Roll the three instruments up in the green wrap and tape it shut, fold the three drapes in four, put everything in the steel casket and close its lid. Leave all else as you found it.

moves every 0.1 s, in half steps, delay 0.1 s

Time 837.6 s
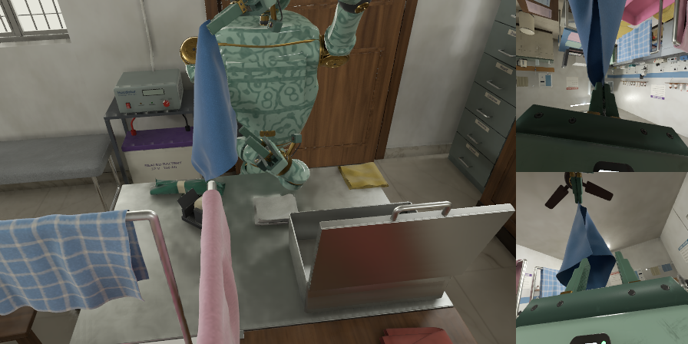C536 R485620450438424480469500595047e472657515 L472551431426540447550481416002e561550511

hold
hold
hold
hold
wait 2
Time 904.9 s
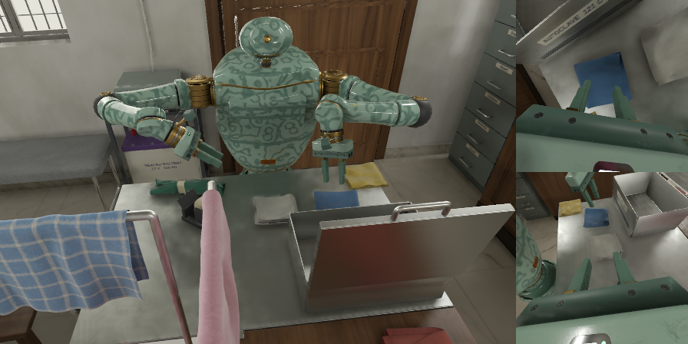C536 R466650463582557494503486401040e372629517 L550673465508595469419524553040e616632499

hold
Re500506498 Le500500498
hold
hold
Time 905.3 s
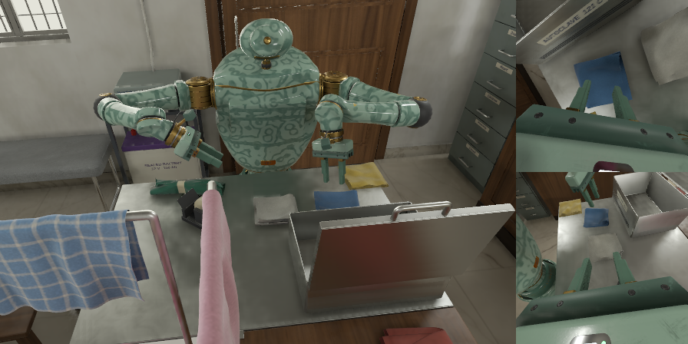C536 R466650463582557494503486401040e371630517 L550673465508595469419524553040e616632498

hold
Re500504498 Le500502498
hold
hold
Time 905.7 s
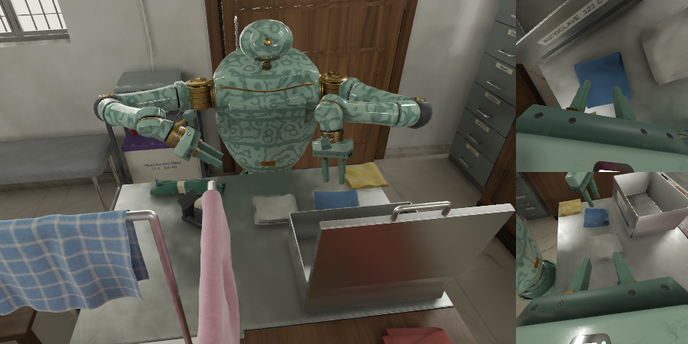C536 R466650463582557494503486401040e371631517 L550673465508595469419524553040e616633498

hold
hold
hold
hold
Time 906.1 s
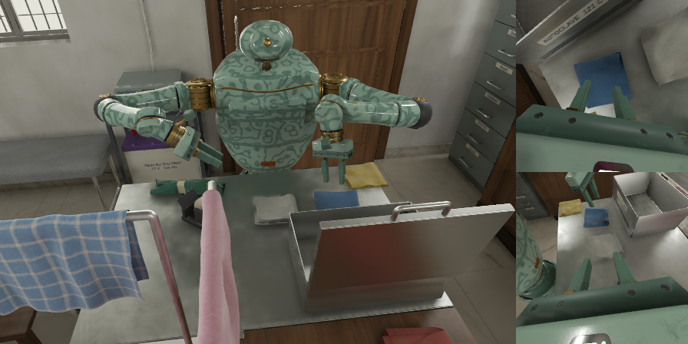C536 R466650463582557494503486401040e371631517 L550673465508595469419524553040e616633498

hold
L506506501504516499505
L510514501510532497510
L514518500512536496500
L514518500512534496505
